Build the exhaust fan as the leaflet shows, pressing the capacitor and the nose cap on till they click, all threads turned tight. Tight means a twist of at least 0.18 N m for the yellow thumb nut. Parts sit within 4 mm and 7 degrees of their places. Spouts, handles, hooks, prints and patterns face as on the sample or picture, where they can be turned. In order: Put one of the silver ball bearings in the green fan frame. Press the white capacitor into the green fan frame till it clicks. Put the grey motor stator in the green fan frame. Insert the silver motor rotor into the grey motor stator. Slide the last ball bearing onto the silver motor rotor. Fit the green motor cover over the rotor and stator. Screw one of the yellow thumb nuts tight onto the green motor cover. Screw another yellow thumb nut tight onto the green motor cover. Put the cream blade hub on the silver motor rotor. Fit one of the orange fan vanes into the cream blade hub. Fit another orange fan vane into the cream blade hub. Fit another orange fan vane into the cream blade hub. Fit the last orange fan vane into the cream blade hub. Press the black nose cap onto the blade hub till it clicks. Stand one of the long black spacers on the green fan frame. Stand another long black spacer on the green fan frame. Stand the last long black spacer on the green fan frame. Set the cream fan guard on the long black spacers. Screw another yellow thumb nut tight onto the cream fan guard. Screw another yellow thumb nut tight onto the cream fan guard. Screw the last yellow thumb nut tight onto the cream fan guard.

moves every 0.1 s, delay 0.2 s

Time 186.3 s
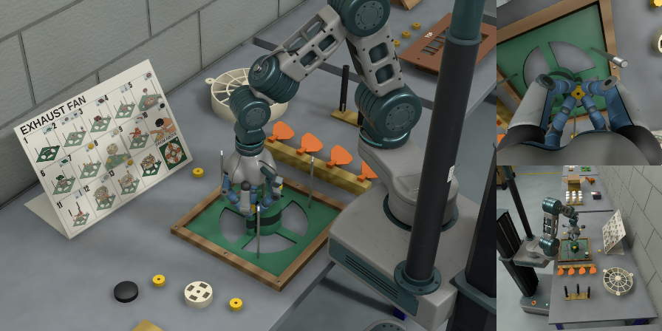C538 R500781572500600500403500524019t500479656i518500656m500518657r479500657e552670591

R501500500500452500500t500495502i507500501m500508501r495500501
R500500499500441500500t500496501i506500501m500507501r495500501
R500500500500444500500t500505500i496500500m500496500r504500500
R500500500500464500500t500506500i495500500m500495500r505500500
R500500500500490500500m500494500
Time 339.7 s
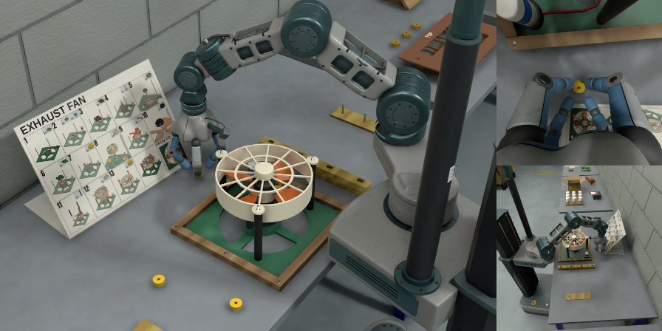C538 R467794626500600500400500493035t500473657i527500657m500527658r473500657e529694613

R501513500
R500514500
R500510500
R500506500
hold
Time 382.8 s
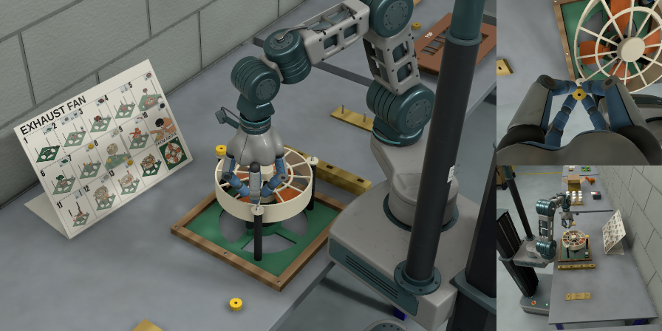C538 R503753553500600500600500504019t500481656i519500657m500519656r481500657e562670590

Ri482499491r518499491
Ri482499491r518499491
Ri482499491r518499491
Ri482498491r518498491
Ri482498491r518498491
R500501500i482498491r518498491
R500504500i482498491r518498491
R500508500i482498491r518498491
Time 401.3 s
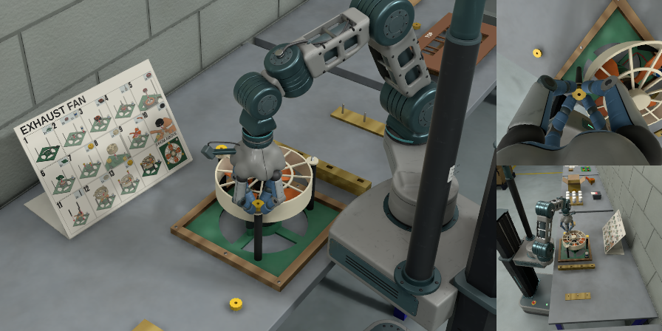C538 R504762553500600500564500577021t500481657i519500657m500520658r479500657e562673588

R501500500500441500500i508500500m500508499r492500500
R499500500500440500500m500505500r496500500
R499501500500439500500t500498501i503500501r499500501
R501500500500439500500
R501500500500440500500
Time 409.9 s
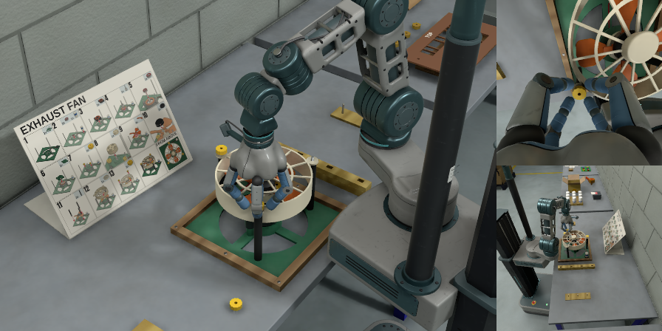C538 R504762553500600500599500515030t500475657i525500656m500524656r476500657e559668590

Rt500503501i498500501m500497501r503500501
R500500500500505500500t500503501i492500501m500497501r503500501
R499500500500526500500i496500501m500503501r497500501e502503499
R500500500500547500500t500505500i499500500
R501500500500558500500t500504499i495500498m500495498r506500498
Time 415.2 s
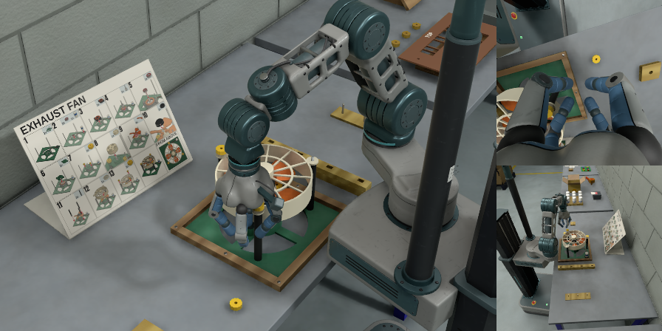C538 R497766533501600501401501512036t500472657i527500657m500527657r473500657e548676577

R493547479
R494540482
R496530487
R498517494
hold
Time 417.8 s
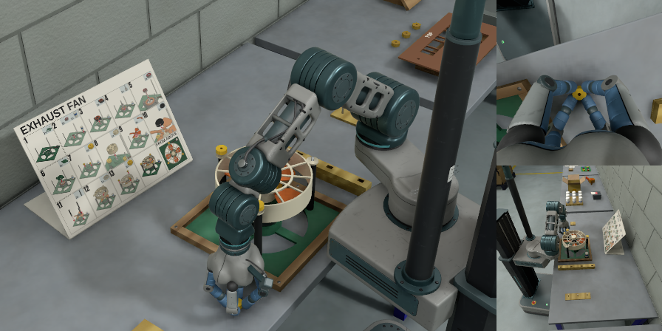C538 R493799520500600500401500512018t500481656i519500656m500519657r482500657e534692561

R503487505500495500500
R506473510500489500500
R510461517500481500500
R512456522500476500500
R513454525500473500500
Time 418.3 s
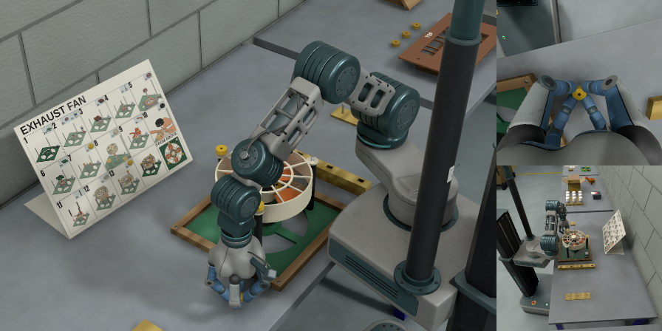C538 R494794522500600500400500504018t500481656i519500656m500519656r482500656e537688564

R514453525500472499500
R514453524501472499500
R514454525501472500500
R514457526501472500500
R515463528501470499500
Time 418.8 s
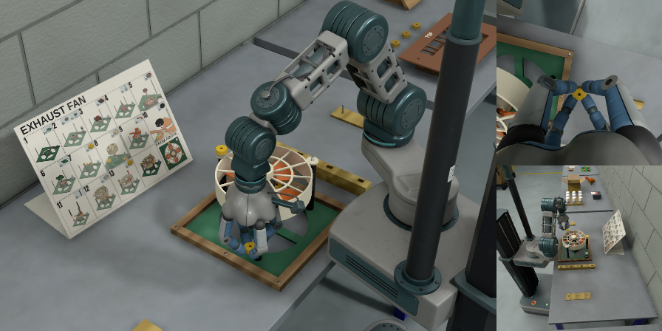C538 R501770534500600499409499458018t500481656i519500656m500519656r482500656e550675578

R517476531501466499500
R519488534501461499500
R521495537501459499500
R520497537500459500500
R520498536500459500500
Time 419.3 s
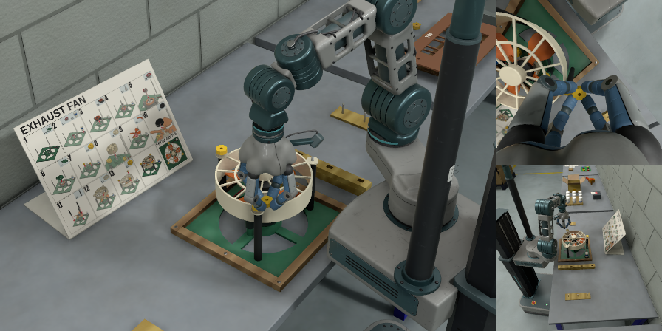C538 R509754549500600500449499414018t500481656i519500656m500519656r482500656e565668591

R521499536501459500500
R521499536501459500500
R520498537501459499500
R520498537501459499500
R520498536501459500500
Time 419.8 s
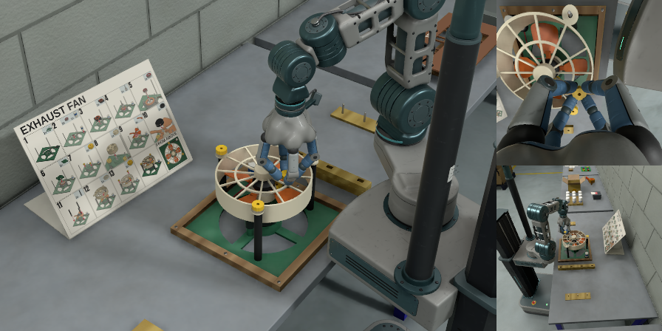C538 R521753571499600499529499404018t500481656i519500656m500519656r482500656e585666602

R520498536500459500500
R520499535501460500500
R517502530501465500500
R513504523501473500500
R507503513500484500500
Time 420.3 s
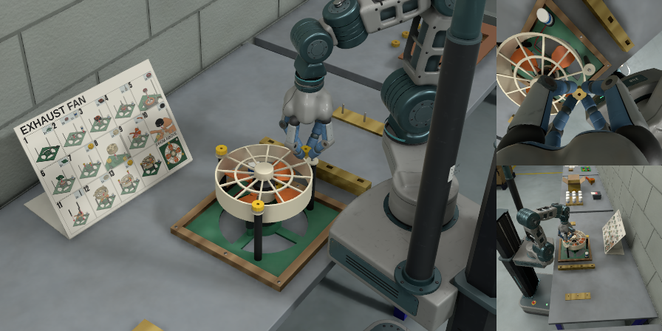C538 R531752588500600499582500443018t500481656i519500656m500519656r482500656e598667605

R502501505
R500500500501499499500
hold
hold
hold
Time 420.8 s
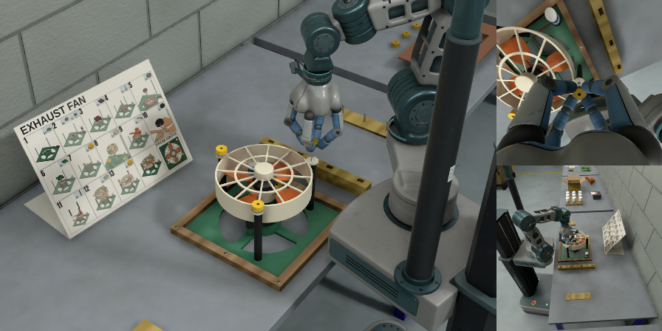C538 R534753595500600500594500466018t500481656i519500656m500519656r482500656e603667604

R500504500
R500508500
R500513500
R500514500
R500512500
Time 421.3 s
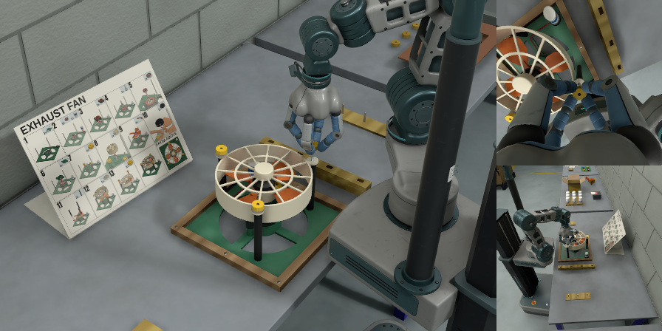C538 R534757595501600500594499466018t500481656i519500656m500519656r482500656e601667604

R500509500
R501507500
R500506500
R500506500
hold
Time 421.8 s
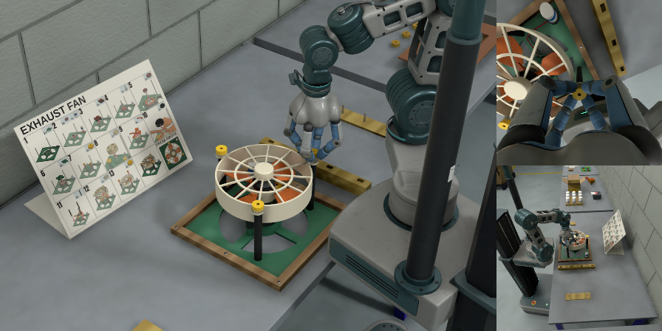C538 R535761595501600500594500466018t500482656i519500656m500518656r482500656e600667604

Rt500509496i483499491r517499491
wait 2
R500499500500524501500t500508496i484499492m500484492r516499492
R500498500500548501500i485499492m500485492r515499492
R500498500500558500500t500507497i486499493m500486493r515499493
R499498500500558500500i486499493r514499493e499498496
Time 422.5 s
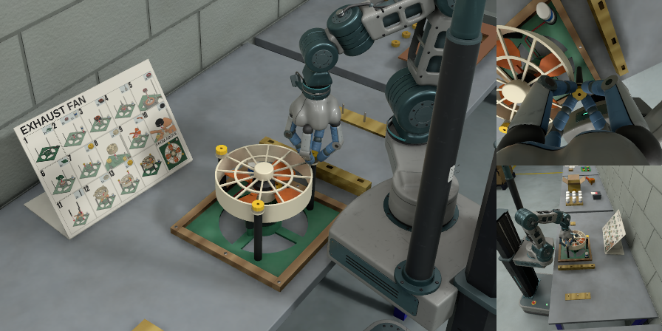C538 R535762595500600500584500446018t500481656i519500656m500519656r482500656e600667604

R500498500500559500500i486499493r514499493
R500498500500559501500i486499493r514499493
R499499500500558500500i487498494m500487494r514498493
R500498500500558500500t500507497i486498493r513498493
R500498500500559500500i486498493r513498493
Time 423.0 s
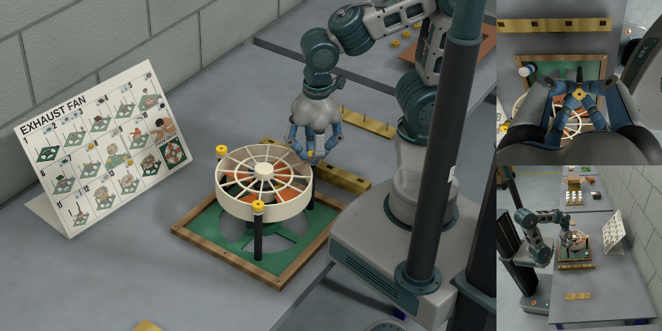C538 R535762595500600500503500400019t500481656i519500656m500519656r482500657e600666603

R500499500499559500500i486498493r513498493
R500499500499558500500i487498493r513498493
R500499500500558500500i487498493r513498493
R500499500500559500500i487498493r513498493
R500498500500559500500i487498494r513498494e501500494
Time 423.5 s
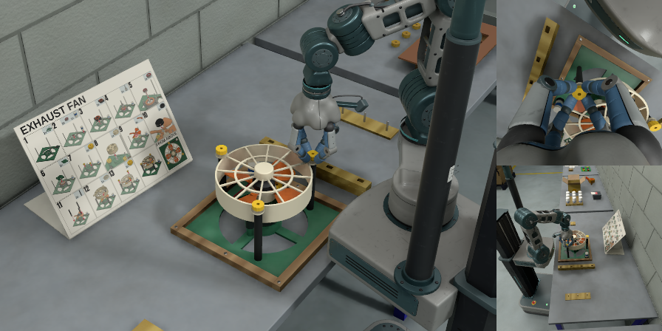C538 R535762595500600500409500458019t500481656i519500657m500519657r481500656e599666602

R500499500500558500500i487498494r513498494
R500499500500558500500i487498494r513498494
R499499500500559500500i487498493r514498493
R500499500500559501500i487498493r514498493
R500499500500558501500i487498493r514498493
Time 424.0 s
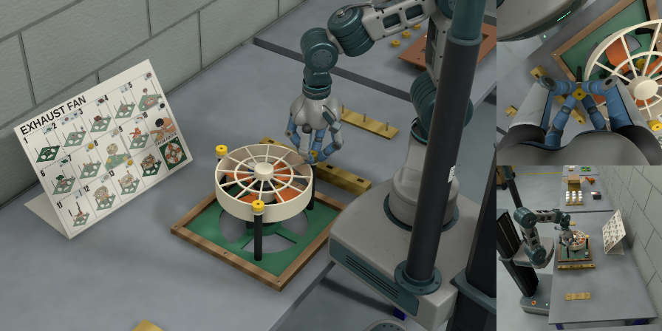C538 R535762595501600500414500551019t500481656i519500657m500519657r481500657e599666600

R499499500500558500500i487498494r514498493
R499499500500559500500i487498494r514498493
R499499500500559500500i487498494r514498493
R500499500500558501500i487498494r514498493
R500499500500558501500i487498493r514498493
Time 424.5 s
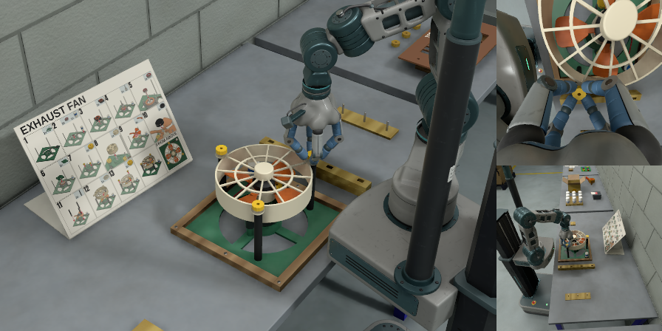C538 R535762595500600500515500599019t500481656i519500657m500519657r481500657e599666599

R500499500500559500500i487498493r514498493
R499499500500555500500i487498493r514498493
R499499500500535500500i487498493r514498493
Ri487498494r514498493
Ri487498493r514498493
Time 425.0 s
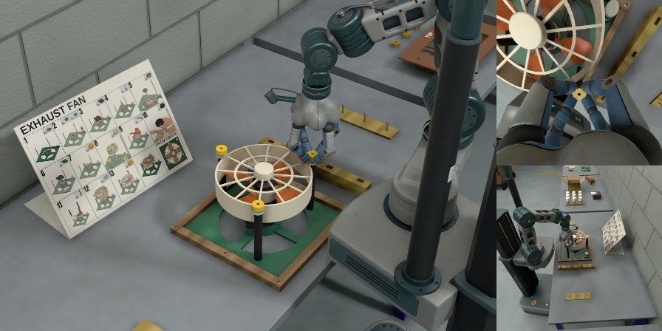C538 R535762595500600500589500546019t500481656i519500656m500519657r481500657e600666598

Ri487498493r514498493
Rt500505498i490498495m500490495r510498495
Rt500502499i497499498m500497498r504499498
R500499500500495500500t500499500i501500500m500501500r499500500
R500499500500475500500t500497500i503500500m500503500r497500500
R500499500500454500500t500495500i505500500m500505500r495500500
R500500500500443500500t500492500i508500500m500508500r492500500
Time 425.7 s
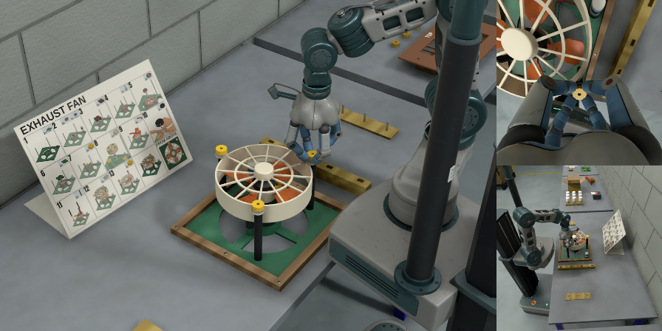C538 R534762595500600500591500542022t500480657i520500657m500521657r480500657e600666598

R500500500500440500500m500506500
R500500500500439500500t500496501i504500501
R500500500500440500500
R500500500500440500500
R500500500500440500500
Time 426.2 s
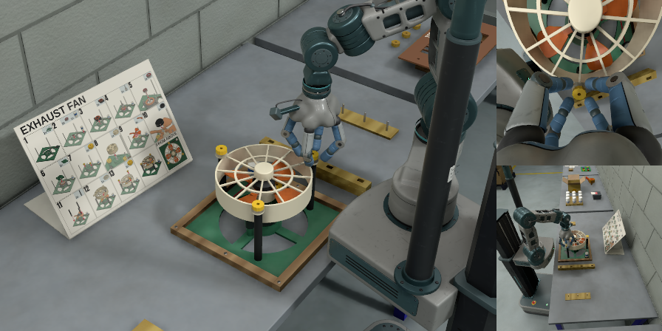C538 R534761595500600500509500600037t500472657i528500657m500528657r472500657e600666600

R501500500500440500500
R500500500500440500500
R500500500501440500500
R500500500501440500500
R500500500500440499500
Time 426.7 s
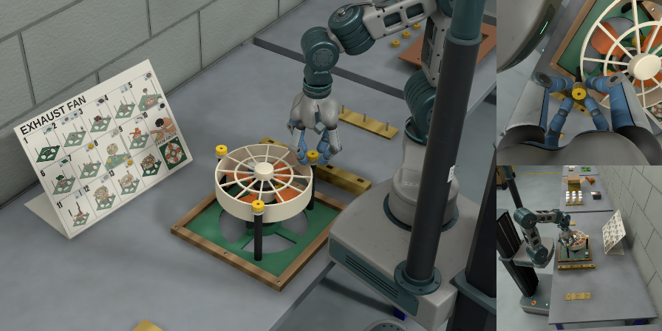C538 R534761595500600499422500562038t500472658i528500658m500528657r472500657e600666602

R500500500500440499500
R500500500500440500500
R500500500500440500500
R500500500500439500500
R500500500500439500500
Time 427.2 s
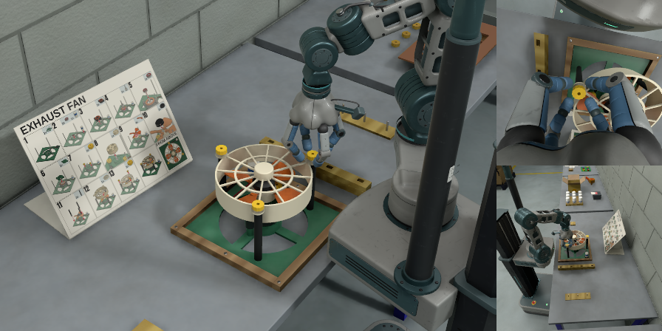C538 R535761595500600500414500448038t500472658i528500658m500528657r472500657e599666603

R500500500500440500500
R500500500500440501500
R500500500500440501500
R500500500501440500500
R500499500501440500500
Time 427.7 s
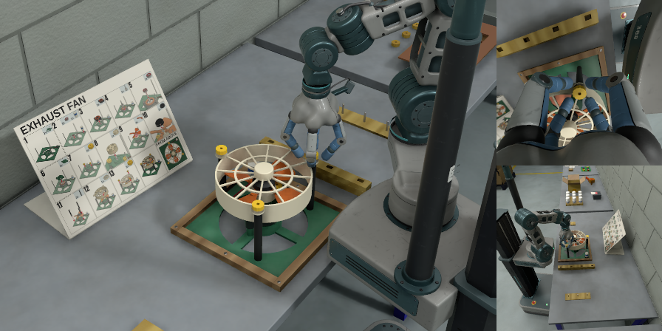C538 R534761595500600499497499400038t500472658i528500658m500528657r472500657e600666604

R500500500500440500500t500503500i497500500m500497500r503500500
R500500500500440500500t500503499i495500498m500496499r504500499
R500500500500444500500t500505500i495500500m500496500r504500500
R500500500500464500500t500506500i495500500m500495500r505500500
R500500500500490500500t500503499i496500499m500496499r504500499
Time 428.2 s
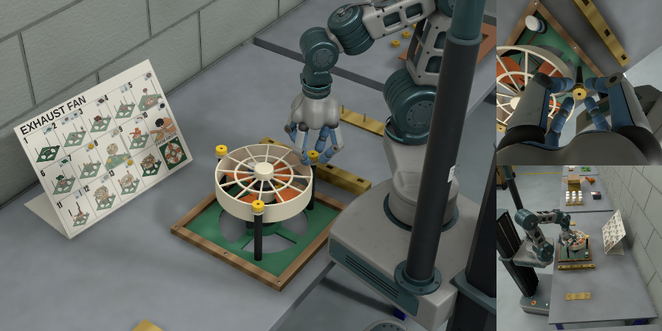C538 R534761595500600500588500452034t500474657i526500657m500526657r473500657e599667604

R500500500500522500500t500504500i496500500m500497500r503500500
R500500500500547500500t500504501i496500501m500497501r503500501
R500500500500559500500t500503501i497500501e500497497
R500500500500561500500t500500499i501500500m500501501r504500501
R501500500500560500500t500503499i496500498m500497499r502500499
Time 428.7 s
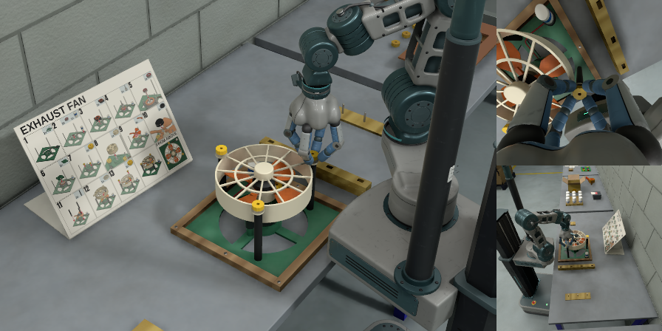C538 R534761595500600500581500441022t500480658i521500658m500521657r479500657e600667604

R500500500500560500500t500507497i490500496m500491496r508500496
R500500500500560500500t500511496i484500493m500486493r513500493
R500500499500560500500t500511495i483500492m500484492r515500492
R500500499500561500500
R499500500500561500500m500486493r514500493
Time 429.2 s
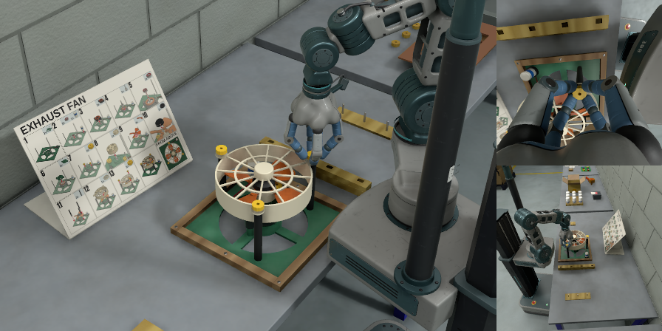C538 R535761595500600500495500400020t500481658i519500658m500520657r480500657e600666603

R499500500500560500500
R499499500500560500500
R499499500500560500500
R499500500500560501500e501499495
R499500500500560501500
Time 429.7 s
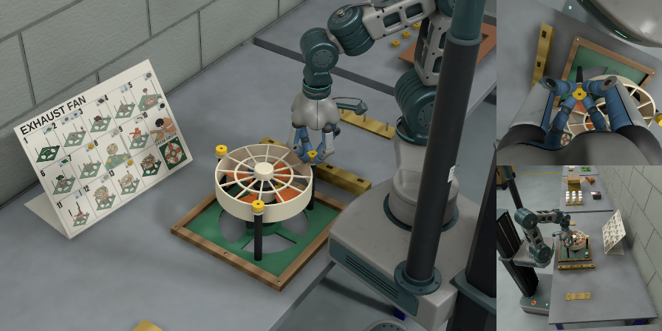C538 R535762595500600500408501460019t500482657i519500657m500520657r481500657e599666603

R500499500499561501500
R499500500499561500500
R499500500500560500500
R499500500500560500500
R500500500500560500500
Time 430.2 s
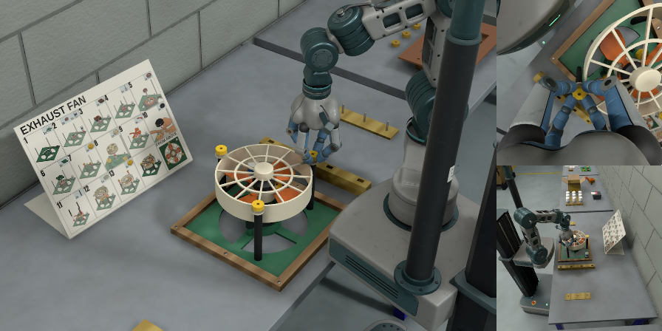C538 R535762595500600500423500564019t500482657i519500657m500520657r481500657e599666601

R500500500500561500500
R500500500500561500500
R500500500500560500500e502501493
R500500500500560500500
R500500500501560500500
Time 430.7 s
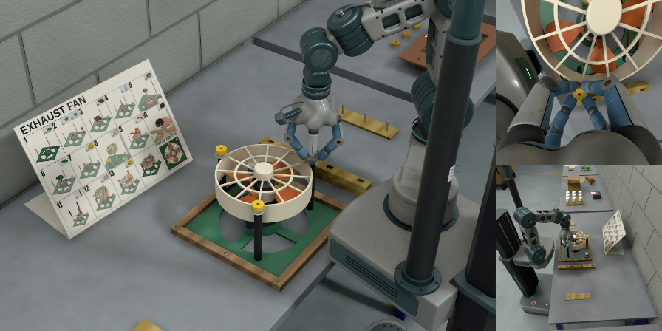C538 R534762594500600500523500597019t500482657i519500657m500520657r481500657e599666600

R500500500500556500500
R500499500500536500500
hold
R500500500500502500500t500509496i487500493m500489495r512500494
Rt500507497i489500495m500491496r510500495
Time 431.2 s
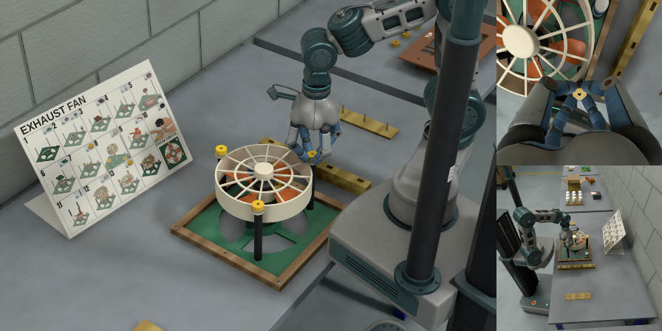C538 R534762595500600500593500536019t500482657i519500657m500520657r481500657e600666598

hold
Rt500506497i492500496m500493497r507500496
Rt500502499i497500499m500498499r503500499
R500500500500495500500t500499500i501500500m500501500r499500500
R500500500500475500500t500497500i503500500m500503500r497500500
R500500500500454500500t500495500i505500500m500505500r495500500
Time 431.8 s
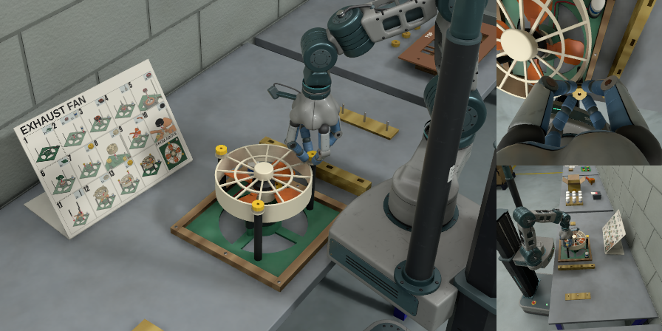C538 R534762595500600500593500536021t500481657i520500658m500521657r480500657e600666598

R500500500500443500500t500490500i508500500m500508500r491500500
R500500500500440500500t500493500m500505500r494500500
R500500500500440500500m500503500
R500500500500440500500
R501500500500440500500
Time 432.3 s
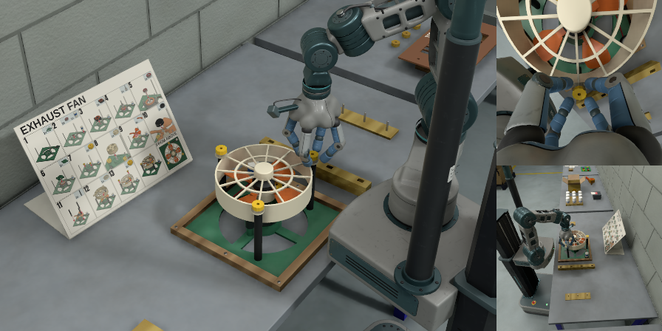C538 R534762594500600500531500595037t500472658i528500658m500528657r472500657e600666600

R500500500500440500500
R500500500500440500500
R500500500500439500500
R500500500501439500500
R500500500501440500500
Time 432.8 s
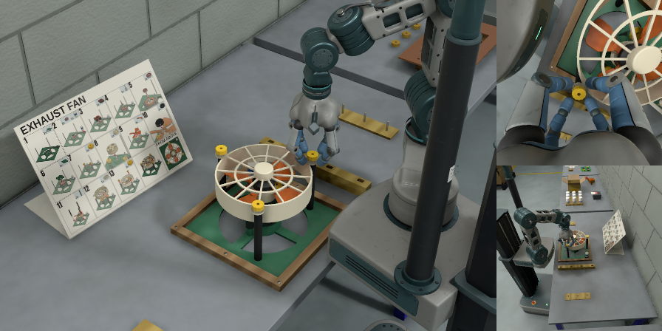C538 R534762595500600499421500562038t500471657i529500658m500528657r472500657e600666602

R500500500500440500500
R500500500500440499500
R500500500501440500500
R500500500500440500500
R500499500500440500500
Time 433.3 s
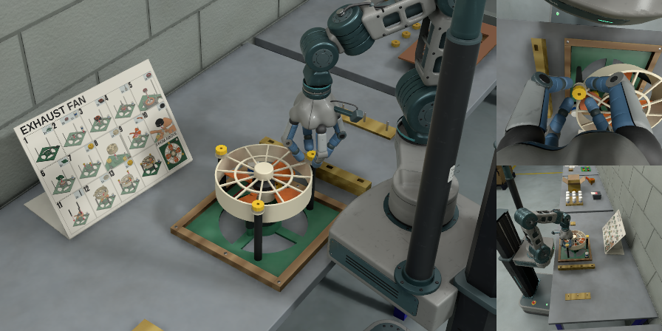C538 R535762595500600500405500468038t500471657i529500658m500528657r472500657e599666603

R500500500500440500500
R500500500501440500500
R500500500501440500500
R500500500500440500500
R500500500500440500500
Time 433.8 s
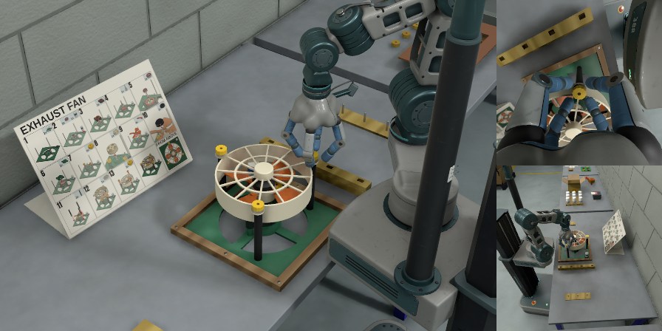C538 R534762595500600500486500401038t500471657i529500658m500528657r472500657e599666604

R500500500500440500500
R500500500500440500500t500503500i496500500m500497500r503500501
R500500500500440500500t500503499i494500498m500495498r504500499
R500500500500444500500t500504500i495500500m500496500r504500500
R500500500500464500500t500510500i495500500m500490500r505500500
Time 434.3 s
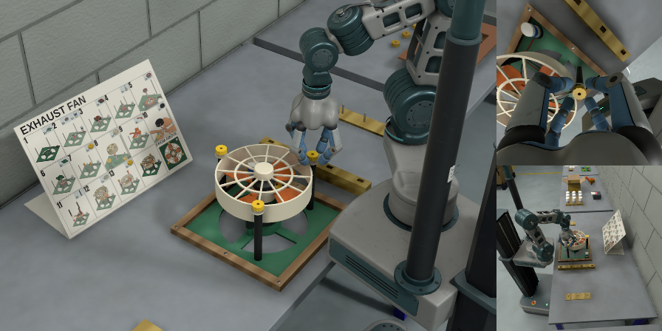C538 R534762595500600500588500452034t500474657i526500658m500526657r474500657e599667604

R500499500500490500500m500492501
R500499500500522500500t500505500i495500500m500496500r504500500
R500500500500547500500t500500499i495500500m500501500r505500500
R500501500500559500500t500500499r505500500e500497497
R500500500500560500500t500504499i497500499m500494498r502500499
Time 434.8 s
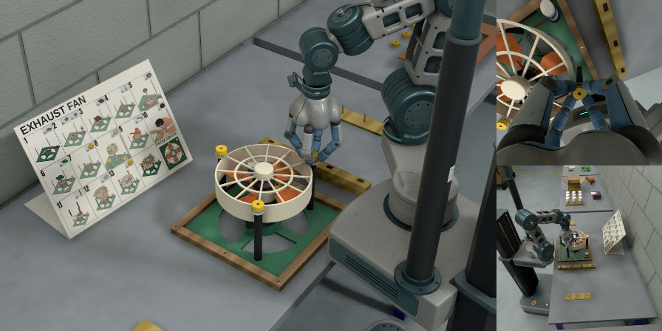C538 R534762595500600500592500460021t500480658i521500658m500520658r479500657e599667604

R501500500500560500500t500508497i491500495m500487495r508500496
R500501500500560500500t500512495i485500492m500483492r514500492
R500500500500561500500i485500492m500483492r515500492
R500500500500561500500t500511495m500484492r514500493
R500500500500560500500r513500493
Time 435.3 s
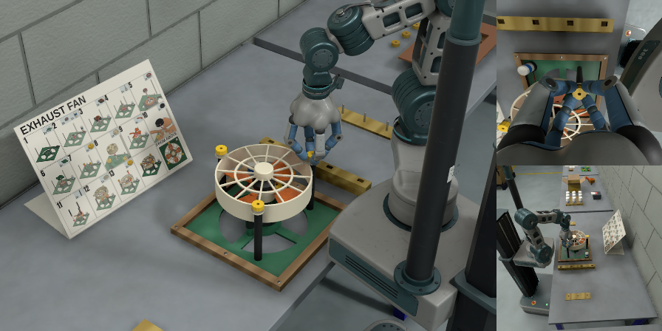C538 R534762595500600500506500400018t500482657i519500657m500519658r481500657e600666603

R500500500500560500500
R500500500500560500500
R500500500500560500500
R500500500500561500500
R500500500499561500500e499499495
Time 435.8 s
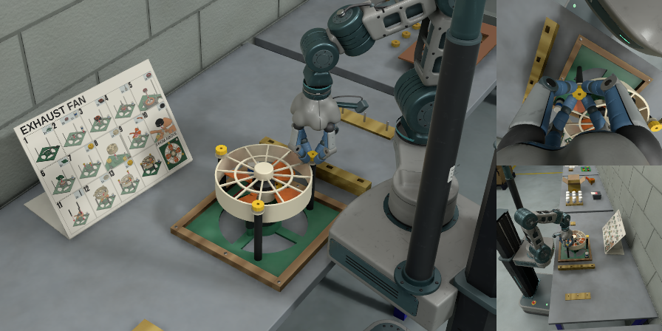C538 R535762595500600500413500450018t500482657i519500657m500519657r481500657e600666603

R500500500499560500500
R500500500500560500500
R499500500500560500500
R500500500500560500500
R500500500500560500500
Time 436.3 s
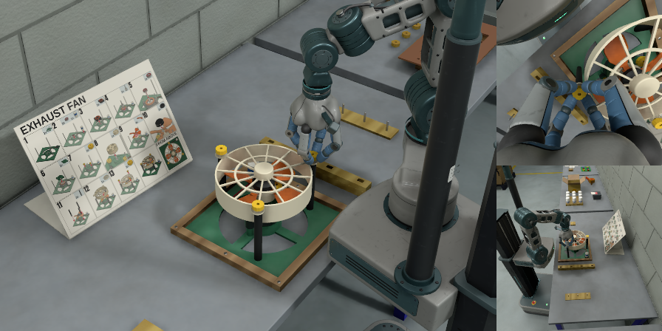C538 R535762595500600500416500555018t500482657i519500657m500519657r481500657e599666601

R500500500500560500500
R500500500500561500500
R500500500500561500500e502501494
R500500500500560500500
R500500500500560501500
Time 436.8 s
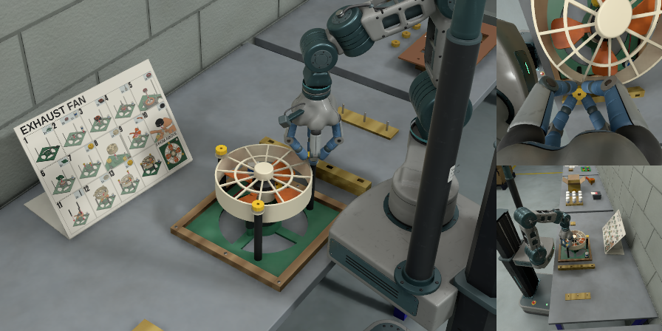C538 R534762595501600500523500597018t500482657i519500657m500519657r481500657e599666600

R500500500500560500500
R500500500500556500500
R500500500500536500500
Rt500512494i487500493r512500494
R500500500500502500500t500510495i489500495m499486493r510500495
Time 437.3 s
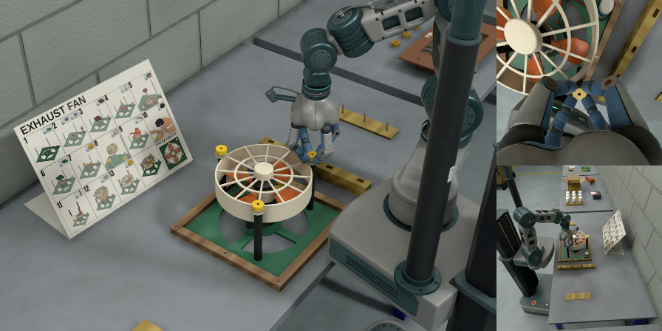C538 R534762595500600500591500540018t500482657i519500657m500519657r481500657e600666598

Rt500509496i492500496m499488494r508500496
Rt500506497i494500497m499491496r506500497
Rt500502499i498500499m500497499r502500499
R500500500500495500500t500499500i501500500m500501500r499500500
R500500500500475500500t500497500i503500500m500503500r497500500
R500500500500454500500t500495500i505500500m500505500r495500500
R500500500500443500500t500490499i509500499m500509499r491500500
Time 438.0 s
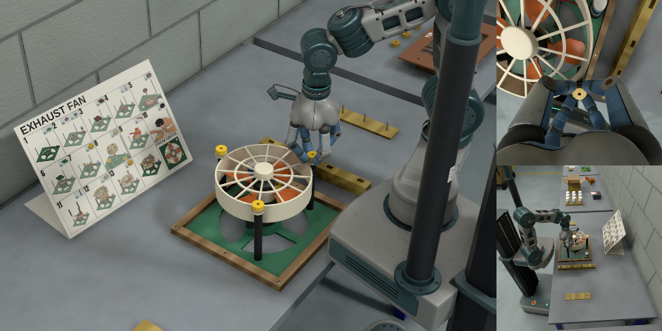C538 R534762595500600500591500542021t500480658i520500658m500521658r480500657e600666598

R500500500500440500500t500493500i506500500m500507500r494500501
R500500500500440500500m500504500
R500500500500440500500r499500500
R500500500500440500500
R500500500500440500500
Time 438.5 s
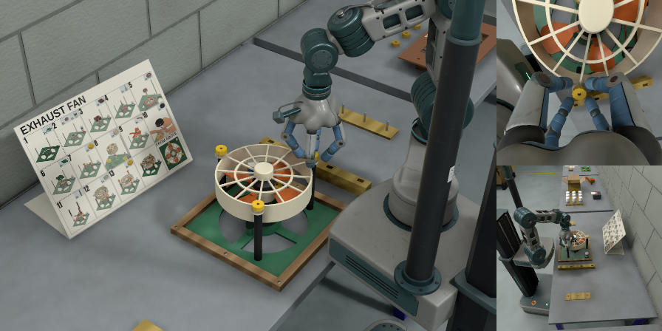C538 R534762595500600500509500600038t500471657i528500657m500528658r472500658e600666600

R500500500500440500500
R500500500500440500500
R500500500500440499500
R500500500500440499500
R500500500500439500500
